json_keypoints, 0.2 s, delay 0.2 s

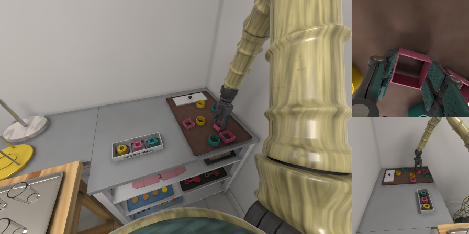R 582 -538 888, -2 1 -100, -98 -20 2, 50. Base. Head -24 41. Camera 128 -35 1478, 69 -31 -66, -41 -91 0
{"arm": {"points": [584.4, -539.5, 1008.1, 616.4, -531.2, 887.6, 548.2, -545.3, 888.7]}, "base": [0.0, 0.0, 0.000], "head": [-0.418, 0.715]}

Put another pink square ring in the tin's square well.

{"arm": {"points": [586.6, -513.8, 1047.7, 616.2, -504.1, 927.2, 552.8, -521.3, 928.2]}, "base": [0.2, 0.0, 0.000]}
